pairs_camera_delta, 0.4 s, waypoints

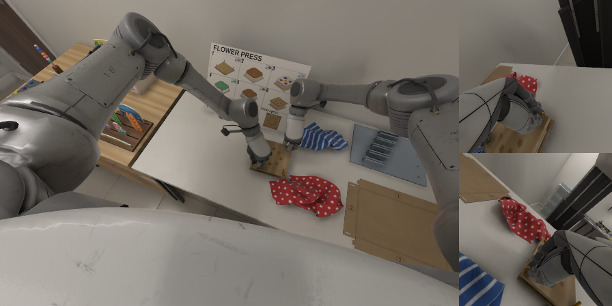R 257 -30 789, 1 47 88, -21 86 -46, 0, tips 18 47 133, 24 57 135, 5 58 136, -11 43 66. L 102 38 752, 0 46 89, -62 -70 36, 0, tips 18 -47 133, 27 -58 136, 8 -55 133, -11 -43 65. Base. Camera 736, 0 -47 -88

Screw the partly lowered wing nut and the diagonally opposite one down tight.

R: position x=+2 y=+0 z=+2 rotation rx=+0.5 ry=+26.1 rz=+49.2 thumb thumb_x=+2 thumb_y=+25 thumb_z=-12 index index_x=-2 index_y=-13 index_z=-6 middle middle_x=+1 middle_y=-15 middle_z=-8 ring ring_x=+0 ring_y=+1 ring_z=-3 | L: position x=+2 y=+1 z=+1 rotation rx=-0.3 ry=+25.3 rz=+48.6 thumb thumb_x=+3 thumb_y=-25 thumb_z=-13 index index_x=-5 index_y=+16 index_z=-7 middle middle_x=-2 middle_y=+9 middle_z=-5 ring ring_x=+0 ring_y=-1 ring_z=-4 | base forward=+0 left=+0 turn_left=+0.0
